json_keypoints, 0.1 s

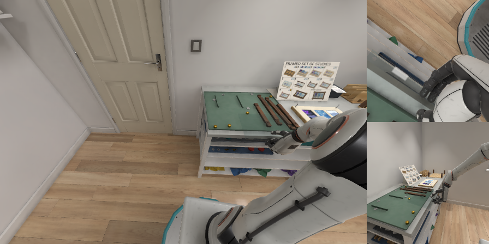R 560 -308 13, 86 11 -50, -50 -6 -86, 24, tips 21 44 177, 33 89 179, 9 90 178, -14 57 94, -31 55 85. Base. Camera 21 167 609, 70 10 -71, 15 -99 0
{"arm": {"points": [456.9, -320.7, 73.3, 570.8, -306.6, 32.0, 548.8, -309.2, -6.1], "thumb": [21.3, 43.9, 176.8], "index": [33.4, 89.0, 178.5], "middle": [8.9, 89.6, 178.0], "ring": [-13.9, 57.1, 94.0], "little": [-30.6, 55.3, 85.0]}, "base": [0.0, 0.0, 0.000]}

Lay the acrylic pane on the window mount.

{"arm": {"points": [454.5, -320.9, 72.0, 567.2, -307.0, 29.3, 549.9, -309.0, -2.1], "thumb": [21.3, 48.7, 176.8], "index": [33.4, 83.2, 178.5], "middle": [9.0, 84.8, 178.0], "ring": [-14.4, 57.1, 94.0], "little": [-30.3, 55.2, 84.6]}}
